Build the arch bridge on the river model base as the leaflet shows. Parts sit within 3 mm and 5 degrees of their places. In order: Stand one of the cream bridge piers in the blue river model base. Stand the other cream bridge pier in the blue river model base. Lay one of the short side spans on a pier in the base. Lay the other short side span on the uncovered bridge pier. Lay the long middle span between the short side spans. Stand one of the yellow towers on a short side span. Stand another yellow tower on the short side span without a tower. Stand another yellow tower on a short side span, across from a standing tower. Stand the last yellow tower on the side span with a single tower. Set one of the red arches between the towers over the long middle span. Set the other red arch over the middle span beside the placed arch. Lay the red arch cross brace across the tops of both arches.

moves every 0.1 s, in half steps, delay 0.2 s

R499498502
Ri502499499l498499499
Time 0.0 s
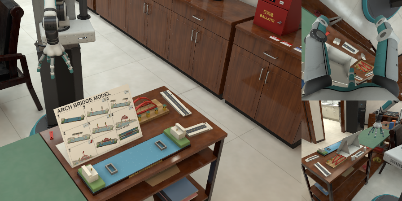C536 R384752666500600500594500534158t500410647i585472647m553573647r447573647l415472647e368635751

Ri510497495l490497495
Ri519494489l481494489
Ri518494489l482494489
Ri516495489l484495489
Ri512496491l488496491
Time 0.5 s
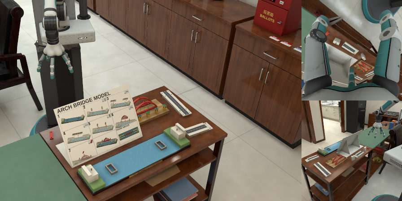C536 R384752666500600500594500534158t500410647i598468640m553573647r447573647l402468640e369635751

hold
hold
R498502499
R503514489500504500500t500504500m498497500r502497500
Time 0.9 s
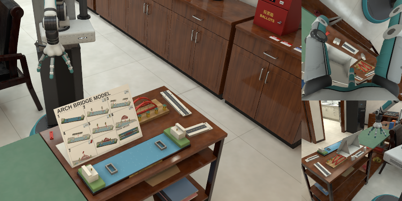C536 R384752666500600500594500534158t500410647i613463629m553573647r447573647l387463629e369635751

R508528479500510500500t500507500m496494500r504494500
R511540469500522500500t500510500m494492500r506492500
R514546464500532500500t500510500m494492500r506492500
R515546462498538499500t500509500m494492500r506492500
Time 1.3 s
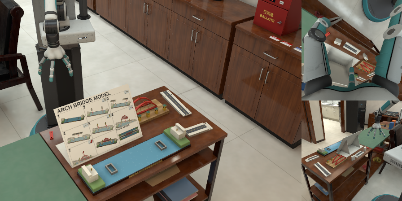C536 R386757661499600500597500526149t500417647i613463629m549567647r451567647l387463629e370638744

R514546462498540499500t500507500m494491500r506491500
R514544462500538500500t500505500m494491500r506491500
R515544462500538500500t500505500m494491500r506491500
R516544464498538499500t500506500m493491500r507491500
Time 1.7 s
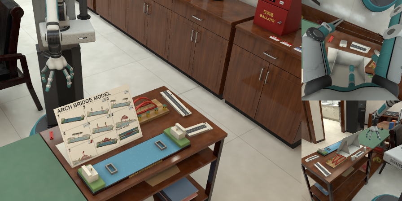C536 R390768653500600500600500498125t500428647i613463629m541556647r459556647l387463629e373644733

R514546464498538499500t500507500m493491500r507491500
R514546464500538500500t500508500m493491500r507491500
R514546464500538500500t500508500m493491500r507491500
R514546464498538499500t500508500m493491500r507491500
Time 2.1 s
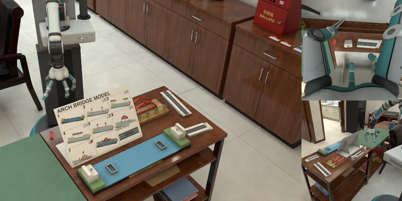C536 R393777646500600500596500473105t500434647i613463629m534547647r466547647l387463629e375650725

R514546464498540499500t500508500m493491500r507491500
R514546464500540500500t500509500m493490500r507490500
R514548464500536500500t500510500m493490500r507490500
R512552465498530499500t500510500m493490500r507490500
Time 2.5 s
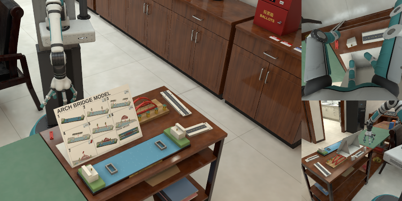C536 R396787638500600500584500446080t500445647i613463629m526536647r474536647l387463629e378659716

R511554469498524499500t500511500m496495500r504495500
R510550478t500511499m496495499r504495499
R505542488500504500500t500511499m498496499r502496499
R501524496t500511500
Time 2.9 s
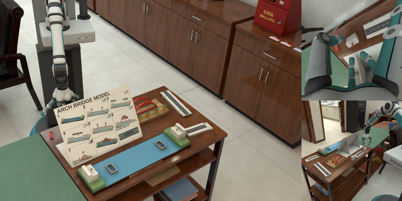C536 R400800630500600500571500430054t500460647i613463629m519526647r481526647l387463629e381672706

Rt500503499m498496499r502496499
Rt500511495i497501502m492490495r508490495l503501502
Rt500502500i500501500m500500501r500500501l500501500
Rt500503500i500501500m499499500r501499500l501500500
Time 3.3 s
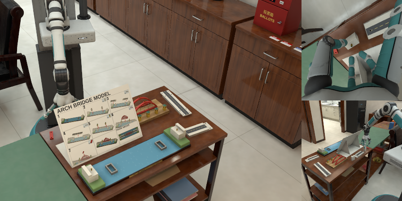C536 R400803629500600500571500429042t500468646i613463629m517522646r483522646l387463629e381674705

Rt500509497i496501503m496495497r504495497l504501503
Rt500499501i501499499m502503501r498503501l499499499
R497496503
hold
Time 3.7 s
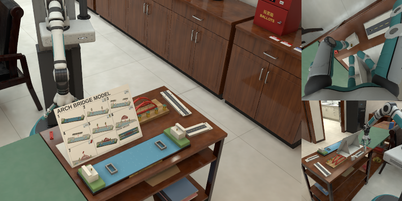C536 R400803629500600500571500429028t500477643i610465631m513517644r487517644l390464631e381674705

hold
hold
R500510500
R500524500
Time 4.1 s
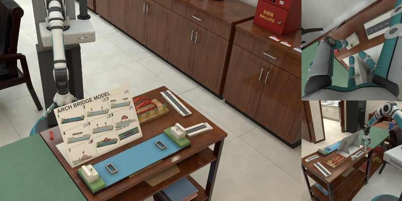C536 R400803629500600500571500429041t500471646i612463629m517523646r483523646l388463629e381674705

R501542502
R500548500
R499544502
R498530501
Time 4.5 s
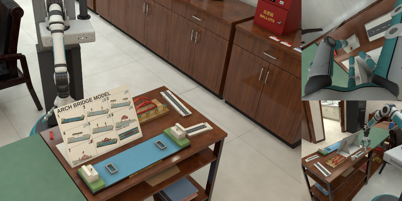C536 R400809629500600500571500429041t500471646i613463629m517523646r483523647l388463629e382677703

R499516502
R499504502
hold
hold
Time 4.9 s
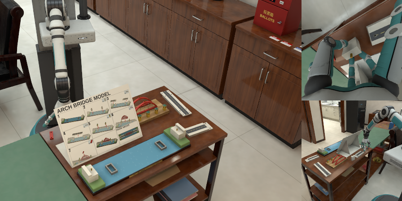C536 R400815629500600500571500429041t500471646i613463629m517523646r483523647l388463629e382682701

Rt500503500m498497500r502497500
Rt500506500m496495500r504495500
Rt500509500m494492500r506492500
Rt500511500m494491500r506492500
Rt500502499m498498499r502498499
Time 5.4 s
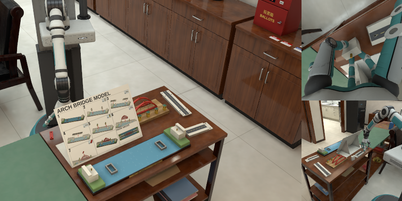C536 R400815629500600500571500429031t500476646i613463629m514519647r486519647l388463629e382682701

Rt500507496i496501503m496494496r504494496l504501503
Rt500512492i494502505m493490493r507490493l506502505
Rt500515492i494502505m492489493r508489493l506502505
R498488501i494502505m493490494r506490494l506502505
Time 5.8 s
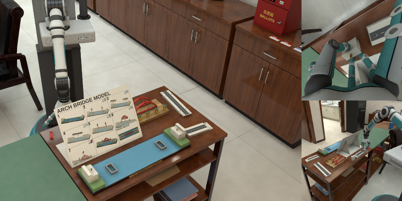C536 R400815629500600500571500429021t500481645i610464631m511515646r489515646l390464631e382682701

R498468501i494502505l506502505
R498442501i494502504m495490494l506502504
R499416502i494502504l506502504
R499398502i494502504l506502504
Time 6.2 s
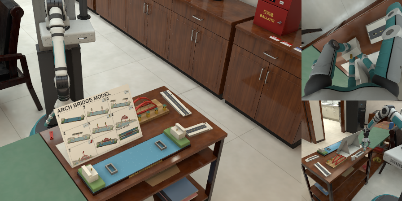C536 R400811629500600500571500429019t500482645i603466637m509515645r490514645l397466637e382680702

R499390502i493502504l506502504
R498390501500500500500i493502504l507503504
R498390501i493502504r505490495l507503504
R499390502
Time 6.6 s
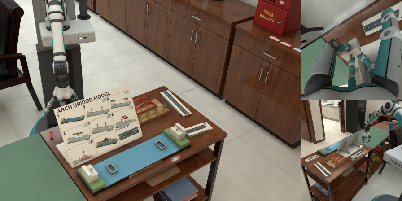C536 R400790629500600500571500429019t500482645i596469642m510514645r490514645l404468641e381668708

R499390502
R498390501i498501501m495489494l502501501
R498390501
R498394501
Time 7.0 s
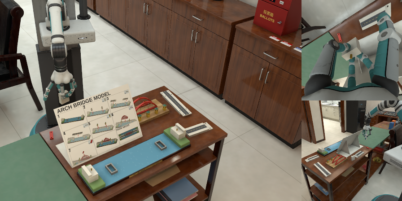C536 R400767629500600499571499429019t500482645i590470645m510514645r490514645l410471645e379658717

R499398502
R498414501m496489494r504489494
R496436501
R496462501
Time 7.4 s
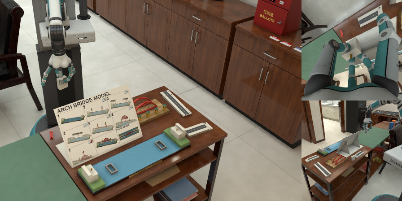C536 R400743629500600499571499429019t500481645i590471645m510514645r490514645l410471645e377651725

hold
hold
R499498502
hold
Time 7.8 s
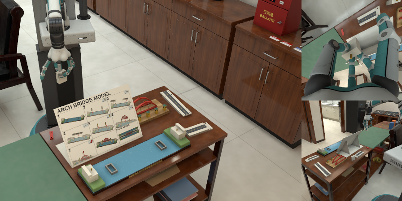C536 R400738629500600500571500429019t500481645i590471645m510514645r490514645l410471645e376650726

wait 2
B504499503
B511497507
B519494512
B527492517
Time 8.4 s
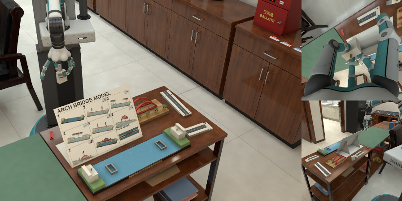C536 R401738629500600499571500430019t500481645i590471645m510514645r490514645l410471645e377650724

Rt500514492m496489495r503489494 B533490521
B539489525
B544488528
B547487530
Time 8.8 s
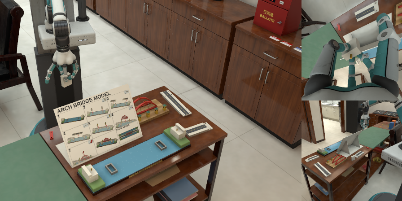C536 R411738619500600500575500434019t500481645i590471645m510514645r490514645l410471645e382650711

B549486531
B550486532
B550487532
B547487530
